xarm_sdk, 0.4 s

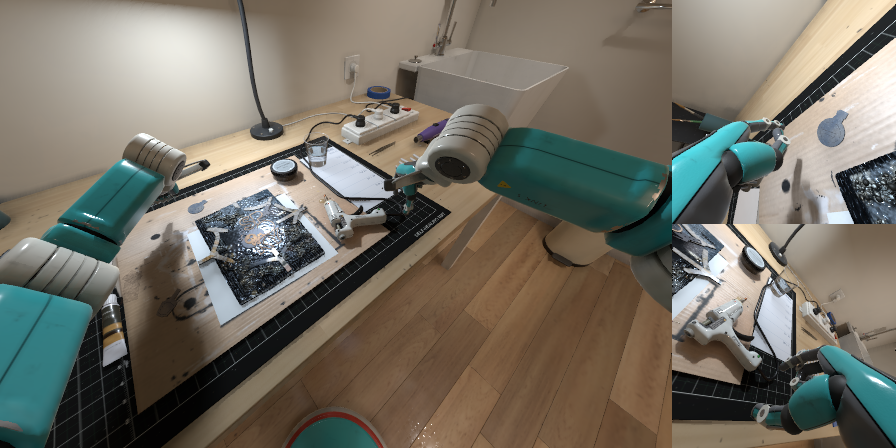R 443 -76 123, 0 -1 -100, 96 26 0, 26, tips 10 6 82, 10 56 83, 4 29 49, -6 27 44, -14 26 39. L 455 381 60, 2 4 -100, -43 -90 -5, 0, tips 21 -52 63, 19 -73 80, 3 -26 42, -6 -25 38, -15 -25 36. Camera 137 9 383, 67 7 -74, 10 -100 0
right.set_servo_cartesian([443.0, -75.7, 122.7, 179.9, 0.4, 105.2])
right.set_gripper_position(354)
right.move_thumb(10.2, 5.8, 82.2)
right.move_index(10.3, 55.6, 82.8)
right.move_middle(3.9, 28.6, 48.7)
right.move_ring(-6.4, 26.7, 43.9)
right.move_little(-13.6, 25.6, 39.5)
left.set_servo_cartesian([455.0, 381.4, 59.6, -177.3, 0.1, -25.3])
left.set_gripper_position(0)
left.move_thumb(21.5, -51.7, 62.7)
left.move_index(18.9, -72.8, 80.0)
left.move_middle(3.3, -26.3, 41.9)
left.move_ring(-6.3, -24.9, 38.4)
left.move_little(-14.6, -24.8, 36.2)

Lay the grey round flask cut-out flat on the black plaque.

right.set_servo_cartesian([443.3, -75.8, 122.5, 179.9, 0.4, 105.2])
right.set_gripper_position(353)
right.move_thumb(10.3, 5.6, 82.2)
right.move_index(10.3, 55.8, 82.8)
right.move_middle(3.9, 28.7, 48.7)
right.move_ring(-7.2, 26.7, 43.5)
right.move_little(-13.3, 25.7, 39.5)
left.set_servo_cartesian([473.6, 353.3, 26.3, -175.7, 0.3, -32.8])
left.move_thumb(21.0, -52.3, 62.5)
left.move_index(19.3, -72.0, 80.1)
left.move_middle(3.3, -26.3, 41.8)
left.move_ring(-6.3, -24.9, 38.3)
left.move_little(-14.5, -24.8, 36.2)
